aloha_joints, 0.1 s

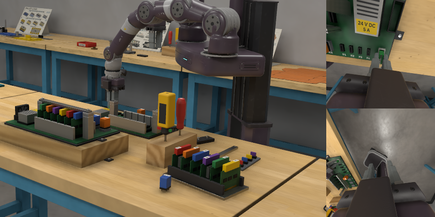R joints 72 -1 39 108 0 35 -23, 157 -477 1129, 0 0 -100, -75 -66 0, 40. L joints -51 76 8 55 0 41 92, 386 -215 902, 0 0 -100, 65 -76 0, 13. Torso joints 868. Base. Camera 624 1849 1415, -21 -95 -24, -98 21 4
[-0.890, 1.335, 0.138, 0.961, 0.004, 0.709, 1.599, 0.14, 1.250, -0.026, 0.675, 1.887, 0.006, 0.606, -0.408, 0.42, 0.868, 0.000, 0.000, 0.000]

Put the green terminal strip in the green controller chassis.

[-0.890, 1.361, 0.134, 0.940, 0.003, 0.708, 1.601, 0.00, 1.250, -0.021, 0.674, 1.882, 0.005, 0.608, -0.407, 0.42, 0.868, 0.000, 0.000, 0.000]
